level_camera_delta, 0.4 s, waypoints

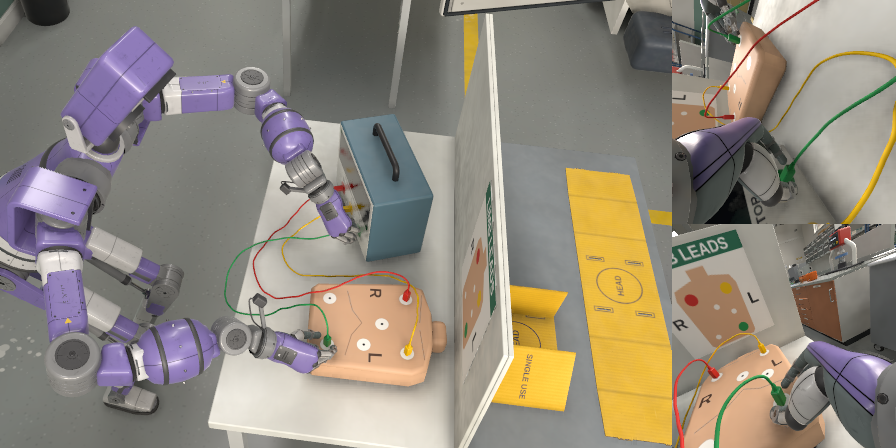R 34 1264 727, 53 61 59, 74 1 -67, 17, tips 16 25 124, 15 70 125, 7 44 70, -10 41 62. L 98 1300 1072, 54 76 36, -25 -26 93, 16, tips 15 -25 124, 15 -69 125, 6 -44 68, -10 -40 64. Base. Camera 1353, 4 77 64, 100 -5 0

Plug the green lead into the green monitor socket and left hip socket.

R498498497500500500499t501500500i500499500m500500503r500499503 L498497499500500500501t500500500i500500500m500500503r500500502 B500500500
